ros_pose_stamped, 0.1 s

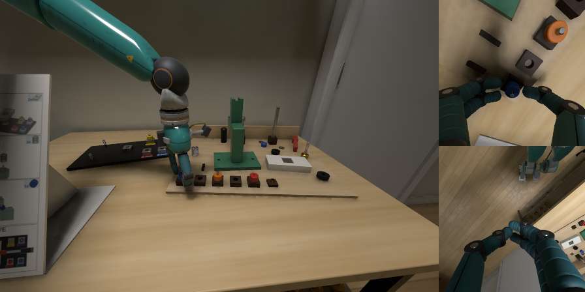R 332 -272 336, 0 1 -100, 0 100 1, 0, tips 0 -7 145, 12 3 146, -12 3 146. L 369 316 23, -1 0 -100, -43 -90 0, 31, tips 0 25 129, 12 -23 131, -12 -23 131. Base. Head 37 26. Camera 181 55 265, 72 54 -44, 60 -80 0
right_pose: {position: {x: 0.3319, y: -0.2723, z: 0.3361}, orientation: {x: -0.001, y: 1.000, z: 0.003, w: 0.001}}
right_gripper: {position: 0.0000}
right_thumb: {thumb_x: 0.0000, thumb_y: -0.0072, thumb_z: 0.1449}
right_index: {index_x: 0.0115, index_y: 0.0030, index_z: 0.1462}
right_middle: {middle_x: -0.0115, middle_y: 0.0030, middle_z: 0.1462}
left_pose: {position: {x: 0.3688, y: 0.3162, z: 0.0235}, orientation: {x: -0.976, y: 0.220, z: 0.004, w: 0.001}}
left_gripper: {position: 0.0308}
left_thumb: {thumb_x: 0.0000, thumb_y: 0.0246, thumb_z: 0.1292}
left_index: {index_x: 0.0115, index_y: -0.0232, index_z: 0.1307}
left_middle: {middle_x: -0.0115, middle_y: -0.0235, middle_z: 0.1307}
base: {forward: 0.0000, left: 0.0000, turn_left: 0.000}
head: {pan: 0.644, tilt: 0.454}

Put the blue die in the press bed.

right_pose: {position: {x: 0.3319, y: -0.2721, z: 0.3362}, orientation: {x: -0.001, y: 1.000, z: 0.003, w: 0.000}}
right_thumb: {thumb_x: 0.0000, thumb_y: -0.0062, thumb_z: 0.1445}
right_index: {index_x: 0.0115, index_y: 0.0016, index_z: 0.1457}
right_middle: {middle_x: -0.0115, middle_y: 0.0016, middle_z: 0.1457}
left_pose: {position: {x: 0.3687, y: 0.3163, z: 0.0236}, orientation: {x: -0.976, y: 0.220, z: 0.004, w: 0.001}}
left_gripper: {position: 0.0201}
left_thumb: {thumb_x: 0.0000, thumb_y: 0.0192, thumb_z: 0.1292}
left_index: {index_x: 0.0115, index_y: -0.0187, index_z: 0.1307}
left_middle: {middle_x: -0.0115, middle_y: -0.0190, middle_z: 0.1307}
base: {forward: 0.0000, left: 0.0001, turn_left: 0.000}
